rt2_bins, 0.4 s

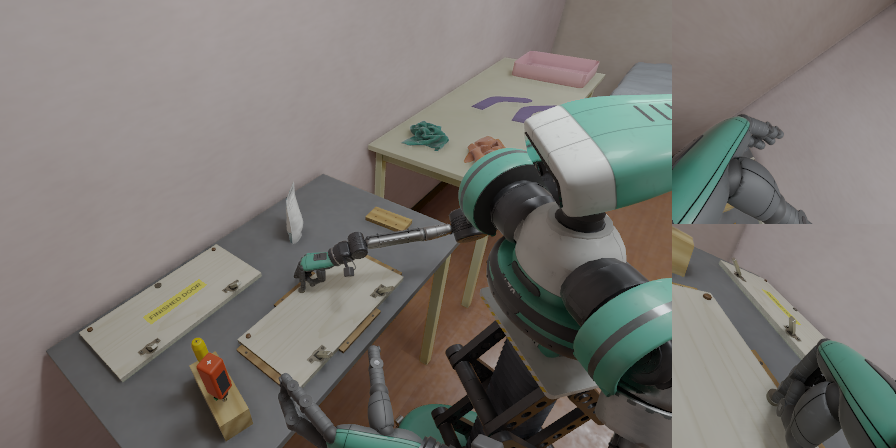R 466 -428 34, 37 0 -93, 90 -24 36, 0, tips 21 44 81, 18 46 124, 6 44 74, -10 41 66, -22 39 60. L 484 176 509, 14 -99 8, -99 -14 1, 96, tips 15 12 123, 21 -106 124, 4 -106 125, -13 -107 122, -28 -104 102. Base. Camera 529 468 970, -15 -77 -61, -98 21 -3

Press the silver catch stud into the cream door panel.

0 129 128 124 128 128 128 255 128 128 128 127 130 129 128 128 128 128 128 128 128 128 128 128 128 128 128 128 128 0 128 128 128 128 128 128 128 128 128 128 128 128 128 128 128 128 128 128
